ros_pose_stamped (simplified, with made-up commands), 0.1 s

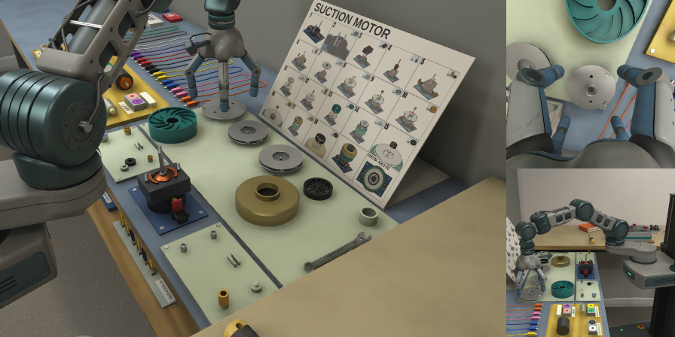R 685 114 864, 0 0 -100, 65 76 0, 124, tips 0 -72 158, 72 0 157, 0 71 157, -71 0 158. Base. Camera 22 -642 1349, 58 57 -58, 71 -71 1
pose: {position: {x: 0.6849, y: 0.1141, z: 0.8638}, orientation: {x: -0.350, y: -0.937, z: 0.000, w: 0.001}}
gripper: {position: 0.1238}
thumb: {thumb_x: 0.0000, thumb_y: -0.0715, thumb_z: 0.1578}
index: {index_x: 0.0719, index_y: 0.0000, index_z: 0.1573}
middle: {middle_x: 0.0000, middle_y: 0.0713, middle_z: 0.1575}
ring: {ring_x: -0.0714, ring_y: 0.0000, ring_z: 0.1577}
base: {forward: 0.0000, left: 0.0000, turn_left: 0.000}

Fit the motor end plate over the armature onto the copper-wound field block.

pose: {position: {x: 0.6850, y: 0.1142, z: 0.8627}, orientation: {x: -0.300, y: -0.954, z: 0.000, w: 0.001}}
gripper: {position: 0.1243}
thumb: {thumb_x: 0.0000, thumb_y: -0.0717, thumb_z: 0.1578}
index: {index_x: 0.0723, index_y: 0.0000, index_z: 0.1575}
middle: {middle_x: 0.0000, middle_y: 0.0708, middle_z: 0.1577}
ring: {ring_x: -0.0718, ring_y: 0.0000, ring_z: 0.1576}
